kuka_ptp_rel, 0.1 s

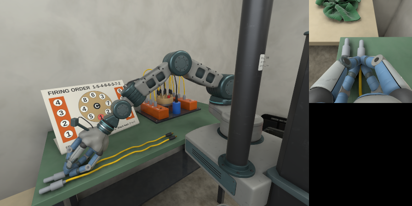R joints 21 -107 57 73 -12 2 125, 195 616 24, -15 74 -65, 79 -31 -53, 3, tips 0 -8 160, 11 0 160, 0 15 159, -14 0 159. Torso joints 577. Base. Camera -284 476 355, 90 -33 -27, -36 -93 -5

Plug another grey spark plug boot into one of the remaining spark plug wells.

GRIP(0.0)
